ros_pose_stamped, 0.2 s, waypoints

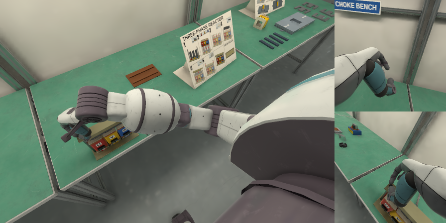R 536 78 929, -7 17 -98, 91 41 1, 0, tips 21 45 133, 29 72 137, 9 56 78. L 757 481 1144, 52 -52 -67, -84 -44 -32, 18, tips 24 -31 134, 25 -86 135, 8 -54 93. Base. Camera 127 -40 1500, 45 -32 -83, -58 -82 0
right_pose: {position: {x: 0.5358, y: 0.0782, z: 0.9290}, orientation: {x: -0.542, y: -0.835, z: -0.055, w: 0.077}}
right_gripper: {position: 0.0000}
right_thumb: {thumb_x: 0.0215, thumb_y: 0.0446, thumb_z: 0.1331}
right_index: {index_x: 0.0288, index_y: 0.0722, index_z: 0.1373}
right_middle: {middle_x: 0.0090, middle_y: 0.0560, middle_z: 0.0784}
left_pose: {position: {x: 0.7573, y: 0.4812, z: 1.1442}, orientation: {x: 0.748, y: -0.527, z: 0.399, w: 0.069}}
left_gripper: {position: 0.0180}
left_thumb: {thumb_x: 0.0240, thumb_y: -0.0314, thumb_z: 0.1336}
left_index: {index_x: 0.0253, index_y: -0.0855, index_z: 0.1347}
left_middle: {middle_x: 0.0084, middle_y: -0.0540, middle_z: 0.0928}
base: {forward: 0.0000, left: 0.0000, turn_left: 0.000}

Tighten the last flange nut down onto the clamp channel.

right_pose: {position: {x: 0.5377, y: 0.0788, z: 0.9290}, orientation: {x: -0.546, y: -0.833, z: -0.052, w: 0.077}}
right_thumb: {thumb_x: 0.0220, thumb_y: 0.0440, thumb_z: 0.1331}
right_index: {index_x: 0.0289, index_y: 0.0733, index_z: 0.1373}
right_middle: {middle_x: 0.0090, middle_y: 0.0560, middle_z: 0.0783}
left_pose: {position: {x: 0.7578, y: 0.4803, z: 1.1444}, orientation: {x: 0.748, y: -0.528, z: 0.398, w: 0.069}}
left_gripper: {position: 0.0185}
left_thumb: {thumb_x: 0.0240, thumb_y: -0.0307, thumb_z: 0.1335}
left_index: {index_x: 0.0250, index_y: -0.0856, index_z: 0.1347}
left_middle: {middle_x: 0.0084, middle_y: -0.0540, middle_z: 0.0929}
base: {forward: 0.0000, left: -0.0002, turn_left: 0.000}
